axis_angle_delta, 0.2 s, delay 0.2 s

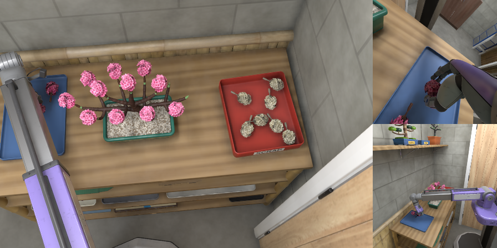R 750 48 816, 24 -14 -96, -88 39 -28, 41, tips 16 16 122, 24 72 123, 7 72 123, -8 29 64, -17 31 56. Base. Camera 9 -212 2053, 36 -15 -92, -39 -92 0

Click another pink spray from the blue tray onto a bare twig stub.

position: -1.7 -0.5 -4.1; rotation: 0.37 0.41 0.83 7.8; gripper: 2.6; thumb: 0.1 1.5 -0.3; index: -0.1 -0.6 -0.1; middle: 0.0 -1.1 -0.3; ring: -0.1 0.0 -0.1; little: 0.0 0.0 0.1
base: 0.0 0.0 0.0
